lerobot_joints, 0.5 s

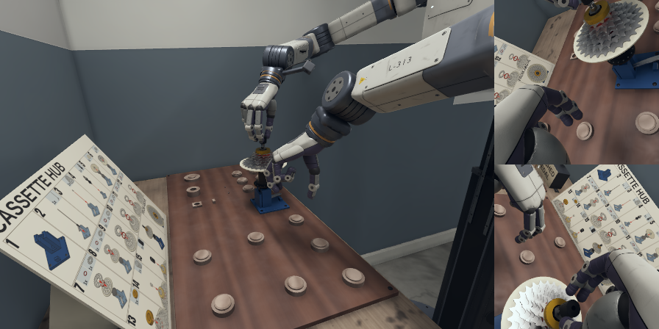R joints 67 28 -90 93 62 -43 11, 539 15 1044, 1 0 -100, 51 86 1, 25, tips 15 27 124, 24 66 125, 6 67 125, -10 40 66, -22 39 60. L joints 44 55 -84 112 22 -45 54, 462 178 963, 0 0 -100, -91 42 0, 61, tips 15 -8 124, 24 -85 125, 6 -85 125, -10 -40 66, -21 -39 60. Torso joints 921. Base. Camera 488 693 1210, 13 -93 -34, -99 -13 -5
{"right_j1.pos": 66.9, "right_j2.pos": 27.6, "right_j3.pos": -90.2, "right_j4.pos": 92.6, "right_j5.pos": 62.0, "right_j6.pos": -43.3, "right_j7.pos": 10.8, "right_grip.pos": 26, "right_thumb_x.pos": 15.1, "right_thumb_y.pos": 27.1, "right_thumb_z.pos": 124.1, "right_index_x.pos": 24.1, "right_index_y.pos": 66.1, "right_index_z.pos": 124.9, "right_middle_x.pos": 6.1, "right_middle_y.pos": 67.2, "right_middle_z.pos": 124.7, "right_ring_x.pos": -10.2, "right_ring_y.pos": 40.4, "right_ring_z.pos": 65.7, "right_little_x.pos": -21.6, "right_little_y.pos": 39.4, "right_little_z.pos": 59.6, "left_j1.pos": 44.2, "left_j2.pos": 54.9, "left_j3.pos": -83.8, "left_j4.pos": 112.1, "left_j5.pos": 22.1, "left_j6.pos": -45.1, "left_j7.pos": 53.9, "left_grip.pos": 64, "left_thumb_x.pos": 15.1, "left_thumb_y.pos": -8.5, "left_thumb_z.pos": 124.4, "left_index_x.pos": 23.5, "left_index_y.pos": -84.6, "left_index_z.pos": 125.4, "left_middle_x.pos": 6.1, "left_middle_y.pos": -85.1, "left_middle_z.pos": 125.3, "left_ring_x.pos": -9.8, "left_ring_y.pos": -40.5, "left_ring_z.pos": 65.7, "left_little_x.pos": -21.1, "left_little_y.pos": -39.4, "left_little_z.pos": 59.8, "t1.pos": 920.9, "forward.pos": 0.0, "left.pos": 0.0, "turn_left.pos": 0.0}

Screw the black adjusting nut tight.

{"right_j1.pos": 67.3, "right_j2.pos": 19.9, "right_j3.pos": -85.1, "right_j4.pos": 71.4, "right_j5.pos": 104.6, "right_j6.pos": -59.7, "right_j7.pos": -64.0, "right_grip.pos": 26, "right_thumb_x.pos": 14.8, "right_thumb_y.pos": 27.2, "right_thumb_z.pos": 124.1, "right_index_x.pos": 24.1, "right_index_y.pos": 66.1, "right_index_z.pos": 124.9, "right_middle_x.pos": 6.1, "right_middle_y.pos": 67.1, "right_middle_z.pos": 124.8, "right_ring_x.pos": -10.3, "right_ring_y.pos": 40.4, "right_ring_z.pos": 65.7, "right_little_x.pos": -21.1, "right_little_y.pos": 39.5, "right_little_z.pos": 59.6, "left_j1.pos": 44.2, "left_j2.pos": 55.0, "left_j3.pos": -83.8, "left_j4.pos": 112.1, "left_j5.pos": 22.1, "left_j6.pos": -45.0, "left_j7.pos": 53.8, "left_grip.pos": 64, "left_thumb_x.pos": 15.2, "left_thumb_y.pos": -7.9, "left_thumb_z.pos": 124.4, "left_index_x.pos": 23.5, "left_index_y.pos": -84.8, "left_index_z.pos": 125.4, "left_middle_x.pos": 6.0, "left_middle_y.pos": -84.9, "left_middle_z.pos": 125.6, "left_ring_x.pos": -9.9, "left_ring_y.pos": -40.5, "left_ring_z.pos": 65.0, "left_little_x.pos": -20.8, "left_little_y.pos": -39.5, "left_little_z.pos": 60.0, "t1.pos": 920.9, "forward.pos": 0.1, "left.pos": -0.1, "turn_left.pos": 0.0}
